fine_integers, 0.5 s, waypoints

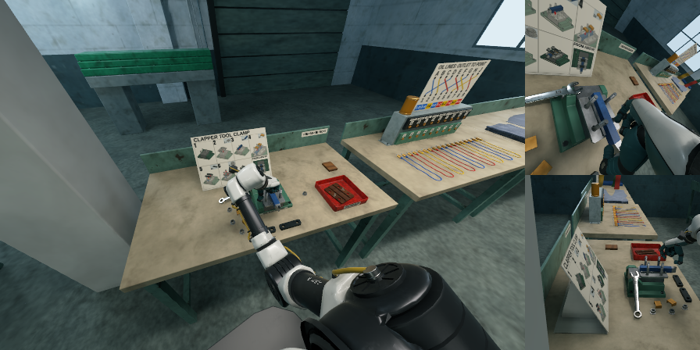R 504 -344 1004, 0 -3 -100, 41 -91 3, 27, tips 16 18 107, 16 76 107, 6 44 75, -10 40 66, -21 39 59. Base. Camera 63 -49 1568, 65 -41 -65, -53 -85 0
50443,-34447,100367,30412,6475,-124,2669,1595,1799,10684,1617,7579,10744,593,4358,7462,-950,4012,6597,-2106,3900,5936,0,0,0

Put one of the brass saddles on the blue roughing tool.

51312,-30264,100367,27087,14888,-452,2076,1601,2184,10596,1647,7182,10706,591,4357,7451,-953,4018,6600,-2084,3892,5937,2,69,-4
